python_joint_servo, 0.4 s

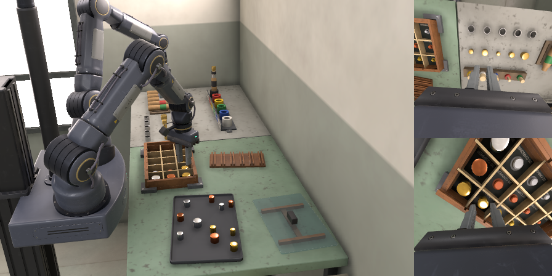R joints -45 63 1 86 -21 47 17, 381 152 61, 0 0 -100, -71 71 0, 29. L joints 43 11 0 97 -17 58 -36, 324 518 185, 0 0 -100, 0 100 0, 14. Torso joints 577. Base. Camera 291 -1314 840, 11 90 -43, 99 -13 -3
right.servo_j([-0.791, 1.098, 0.023, 1.506, -0.363, 0.826, 0.302])
right.gripper.move(0.029)
left.servo_j([0.756, 0.196, -0.006, 1.700, -0.296, 1.017, -0.633])
left.gripper.move(0.014)
torso.move(0.577)
base.move(0.000, 0.000, 0.000)

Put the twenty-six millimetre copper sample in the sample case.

right.servo_j([-0.747, 0.949, 0.026, 1.600, -0.362, 0.872, 0.250])
left.servo_j([0.755, 0.196, -0.006, 1.700, -0.297, 1.017, -0.632])
